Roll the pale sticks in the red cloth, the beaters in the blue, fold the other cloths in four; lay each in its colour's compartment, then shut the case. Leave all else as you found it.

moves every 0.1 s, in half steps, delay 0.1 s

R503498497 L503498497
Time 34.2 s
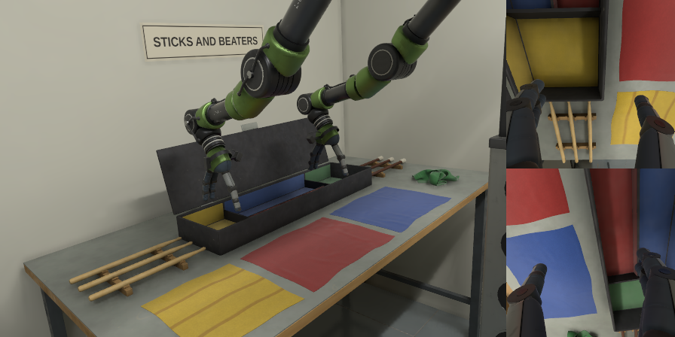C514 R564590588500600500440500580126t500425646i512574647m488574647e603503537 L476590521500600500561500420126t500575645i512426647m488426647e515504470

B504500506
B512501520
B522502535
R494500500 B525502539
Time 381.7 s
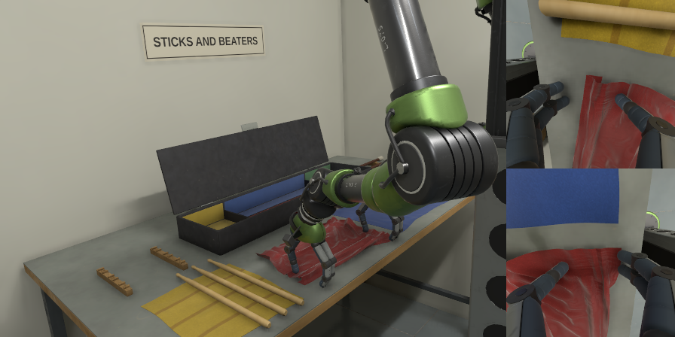C514 R587622521500600500569500427054t500467644i512537646m488538646e673535476 L529622466500600500431500573067t500543645i512457646m488462647e563536376

Rt500523493i500477496m500477496
Rt500486503i500508502m500508502 Lt500497500m500499500
Rt500475506i500519504m500518503 Lt500499500
Lm500498500
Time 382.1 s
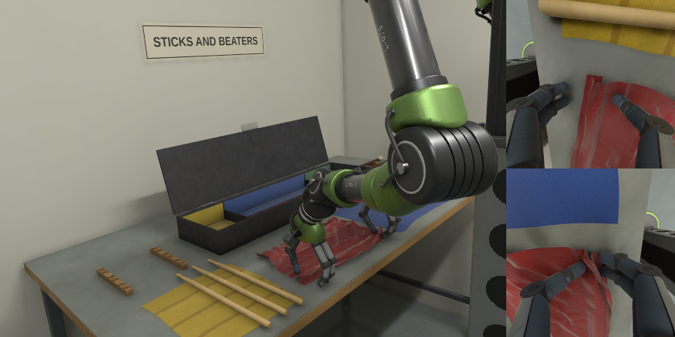C514 R587622521500600500569500427041t500471644i512529645m488529645e673535476 L529622466500600500431500573062t500540645i512461646m488461646e563536376

Ri500511501m500511501
Rt500495501i500507501
Rt500496501i500506501
Ri500505501
Rm500500501
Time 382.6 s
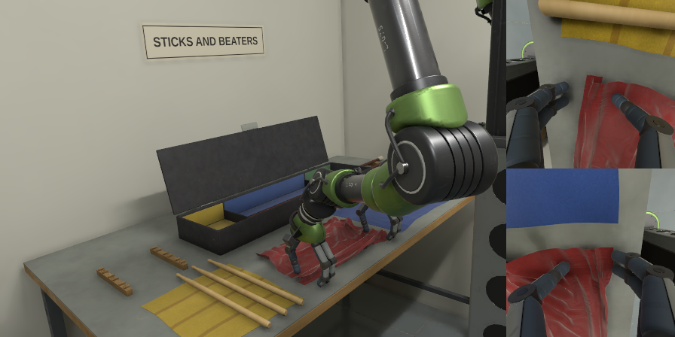C514 R587622521500600500569500427062t500459646i512538647m488539646e673535476 L529622466500600500431500573062t500540645i512461646m488461646e563536376

Ri500504500m500499500
Rm500499500
hold
Lt500500501
Rt500500499i500501500 Lm500499501
hold
R501496501t500501500i500500501 L500494500m500501500
R501486501 L500484500
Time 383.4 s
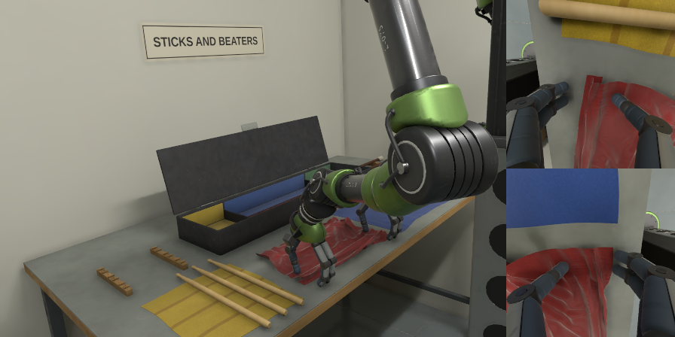C514 R587622521500600500569500427064t500459645i512541646m488539646e673535476 L529622466500600500431500573063t500540646i512461646m488460647e562536376

R500474500i500499500 L500474500
R501468499i500498499 L500468500
R501474499i500498499 L500474500t500500499
R500484500
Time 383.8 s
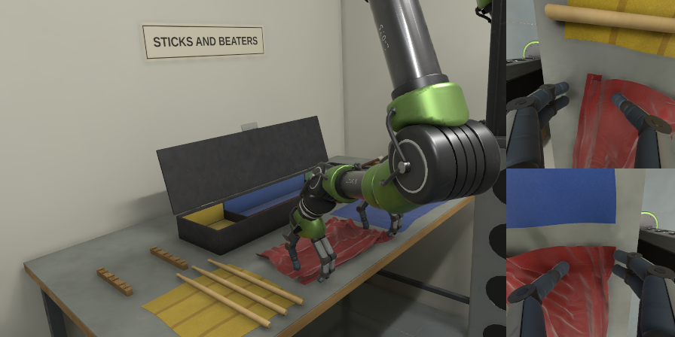C514 R587618521500600500569500427063t500459646i512540647m488539647e674535475 L529617466500600500431500573062t500540646i512461646m488461647e563535374

Ri500499500
hold
hold
hold
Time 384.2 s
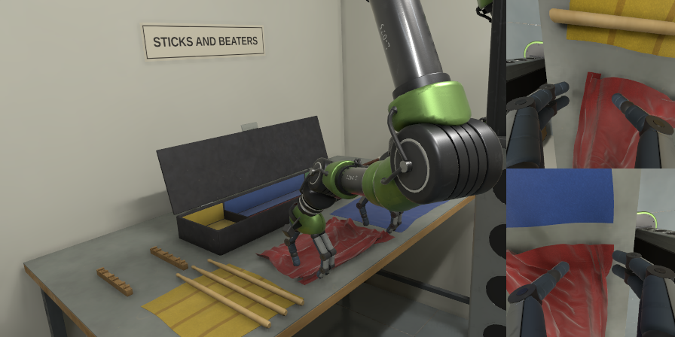C514 R587616521500600500569500427062t500459646i512539646m488539647e674535475 L529616466500600500431500573062t500540645i512461646m488461647e563535374

Rt500501500i500499500m500499500 L500498500t500499500i500501500m500501500
R500498500t500509500i500491500m500491500 L493492498500494500500t500491500i500509500m500509500
R501496501t500504500i500497500m500497500 L483482499500484500500t500488500i500512500m500512500
R503492503t500513498i500490499m500490499 L472472498500472500500t500488500i500512500m500512500
R504490504t500505500i500495500m500495500 L465464499499464501500t500488500i500512500m500512500
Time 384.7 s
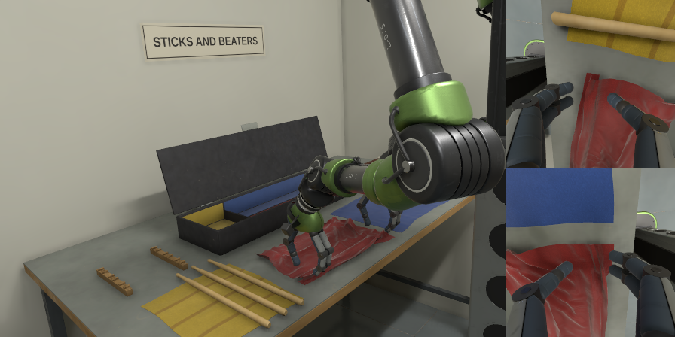C514 R587616521500600500569500427050t500466645i512534646m488533646e674534475 L527614466500600500426500567042t500530645i512471646m488471647e564535375

R505488506500502500500t500505500m500495500 L462464499499458501500t500489500i500512500m500512500
R505486506t500504500i500497500m500497500 L462472499499456501500t500493498i500505499m500506498
R505486506t500515496i500489498m500489498 L463484498500456500500t500498500i500502500m500503500
R505486506t500503500i500497500m500497500 L466492498500456500500t500496499i500503499m500504499
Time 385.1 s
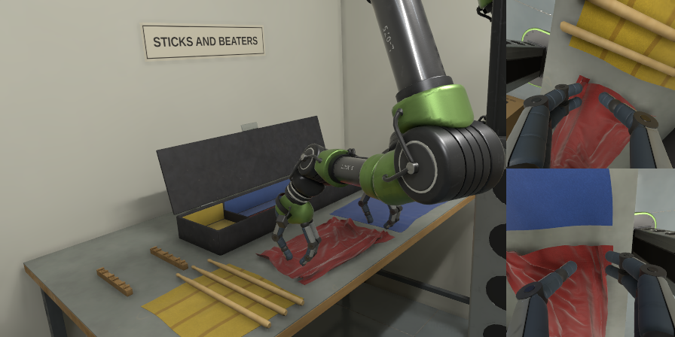C514 R588614522500600500568500427035t500475644i512527646m488527646e675534473 L521609466500600500412500547023t500520644i512480646m488481646e566537379

R505488506t500496501i500501501m500501501 L467498499499456501500t500487496i500511497m500511497
R504486507501502499500m500505501 L469500498499456501500t500499500i500501500m500501500
R502486506 L467502499499456501500t500492497i500507498m500507498
R502486506 L469502498500456500500t500506503i500497502m500496502
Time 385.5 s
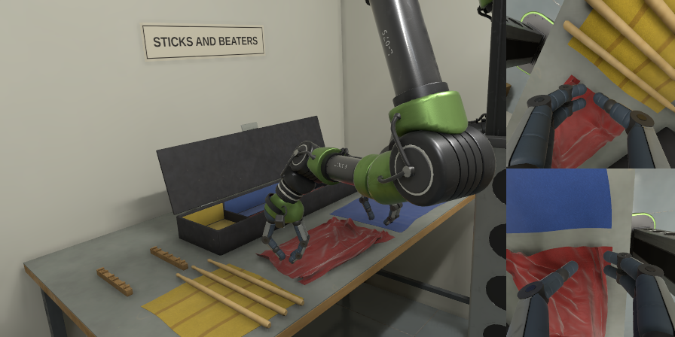C514 R589611523500600500567500426039t500472645i512527647m488527647e674534472 L515609466500600500402500522012t500514643i512485645m488486645e566539384

R505488506 L467502499500456500500
R505488506 L470502500500456500500
R505486506 L469502498499456501500
R505486506500502500500 L469502498499456501500
